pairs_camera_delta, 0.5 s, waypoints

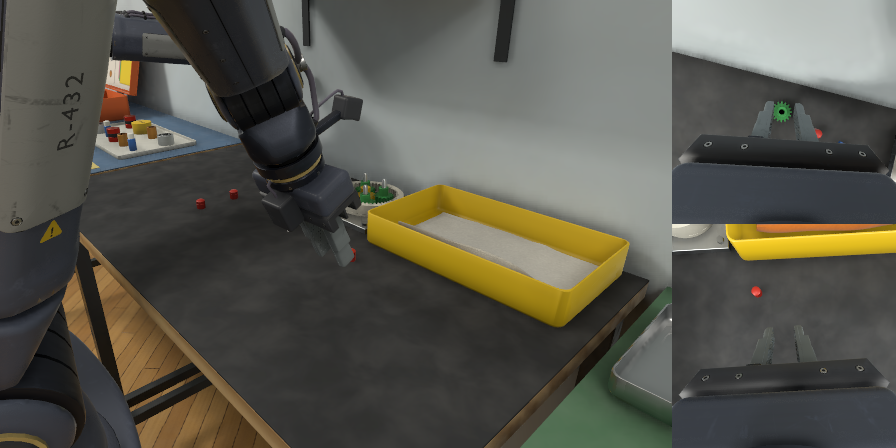R -4 30 574, 31 70 65, 70 29 -65, 27. L -111 -182 1040, 32 63 70, 78 24 -58, 27. Base. Camera 1144, -1 -91 -41

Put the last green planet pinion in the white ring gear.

R: position x=+0 y=+0 z=+0 | L: position x=-1 y=+29 z=+14 rotation rx=+0.4 ry=+0.0 rz=+0.1
